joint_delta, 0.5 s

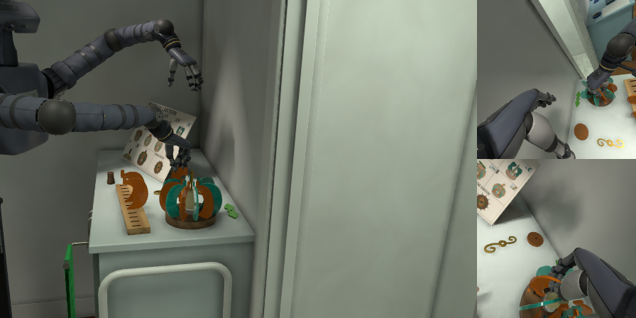R joints 92 21 -98 82 83 -44 14, 615 31 1112, 4 4 -100, 63 78 5, 2, tips 15 38 124, 24 54 126, 6 55 125, -10 43 56, -22 41 51. L joints 137 47 -118 89 115 -62 7, 580 220 1362, 1 0 -100, -87 50 -1, 96, tips 15 12 123, 21 -106 124, 4 -106 125, -13 -107 122, -28 -104 102. Torso joints 830. Base. Camera 961 -1422 1592, -9 95 -28, 99 11 5

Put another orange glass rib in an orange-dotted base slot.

R491499499500489506504498t502512496i498494498m500494498r500499500l501500500 L499501499502499502501500t500500500r500500500 T501 B500500500
